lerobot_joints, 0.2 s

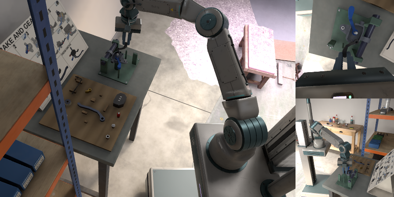R joints 75 59 45 63 142 -73 -125, 447 -527 980, 1 2 -100, 100 1 1, 11. Torso joints 555. Base. Camera 512 424 1861, -14 -58 -80, -99 4 14
{"j1.pos": 75.0, "j2.pos": 58.7, "j3.pos": 44.9, "j4.pos": 62.7, "j5.pos": 142.4, "j6.pos": -72.8, "j7.pos": -125.0, "grip.pos": 10, "t1.pos": 555.5, "forward.pos": 0.0, "left.pos": 0.0, "turn_left.pos": 0.0}

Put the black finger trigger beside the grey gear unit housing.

{"j1.pos": 74.9, "j2.pos": 59.3, "j3.pos": 44.5, "j4.pos": 62.7, "j5.pos": 141.8, "j6.pos": -72.2, "j7.pos": -124.8, "grip.pos": 0, "t1.pos": 555.6, "forward.pos": 0.0, "left.pos": 0.0, "turn_left.pos": 0.0}
